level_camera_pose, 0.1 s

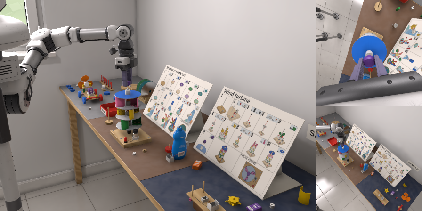R -139 431 1431, 0 100 0, 43 0 90, 29. Base. Camera 698, 0 35 94, 100 0 0
R465608608500600500543500590029 B500500500

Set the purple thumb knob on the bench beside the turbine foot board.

R462604610500600500547500588023
